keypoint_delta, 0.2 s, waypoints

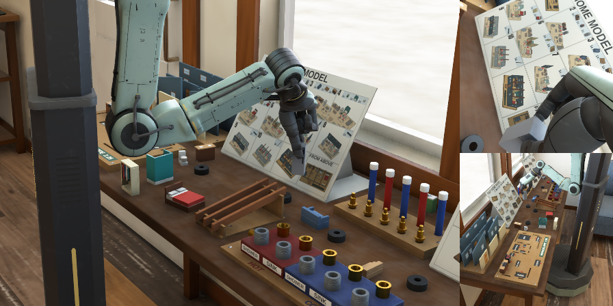R 174 605 1633, 21 98 0, 20 -5 98, 13, tips 20 35 148, 20 80 150, 8 54 76, -14 52 68. Base. Camera 721, 1 36 93, 100 -2 0

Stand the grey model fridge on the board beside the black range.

R499501501503499512498500487t501509498i501492498m500500500r500500500 B500500532
